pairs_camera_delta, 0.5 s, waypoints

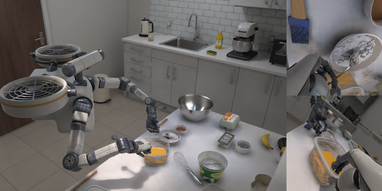R 4 321 1382, 20 76 62, 68 -56 47, 6, tips 15 39 123, 23 61 124, 6 58 124, -10 42 56, -22 41 51. L 92 230 1573, 23 48 -84, 13 -88 -47, 0, tips 19 -38 106, 19 -50 108, 7 -45 62, -10 -43 56, -22 -42 51. Camera 975, 1 -90 -44

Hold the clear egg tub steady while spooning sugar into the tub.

R: position x=+0 y=+0 z=+0 rotation rx=-0.1 ry=+0.0 rz=+0.1 grip=-6 thumb thumb_x=+1 thumb_y=+10 thumb_z=-3 index index_x=-1 index_y=-4 index_z=-1 middle middle_x=+0 middle_y=-6 middle_z=-3 ring ring_x=+0 ring_y=+0 ring_z=+0 little little_x=+0 little_y=+0 little_z=+0 | L: position x=-12 y=-1 z=-1 rotation rx=+0.5 ry=+6.1 rz=-12.1 thumb thumb_x=+0 thumb_y=-10 thumb_z=-6 index index_x=+2 index_y=+9 index_z=-6 middle middle_x=+0 middle_y=+0 middle_z=+0 ring ring_x=+0 ring_y=-1 ring_z=-2 little little_x=+0 little_y=+0 little_z=-1
